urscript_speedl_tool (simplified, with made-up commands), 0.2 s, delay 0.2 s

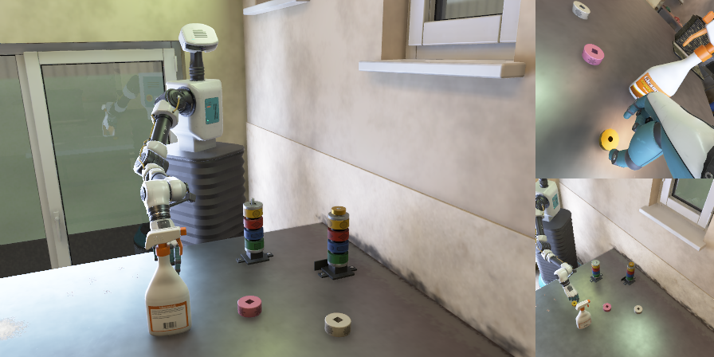R -284 586 1179, 1 100 1, 41 0 -91, 37, tips 15 11 124, 15 83 125, 6 44 75, -10 40 67, -22 39 60. Base. Camera 665, -1 27 96, 100 3 0

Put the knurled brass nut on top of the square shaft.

speedl(in_tool([0.000, 0.000, 0.005, 0.00, 0.00, 0.00]), a=5)
rq_move(155)
set_thumb([0.000, 0.000, 0.000])
set_index([0.000, 0.000, 0.000])
set_middle([0.000, 0.000, 0.000])
set_ring([0.000, 0.000, 0.000])
set_little([0.000, 0.000, 0.000])
set_base([0.000, 0.000, 0.00])
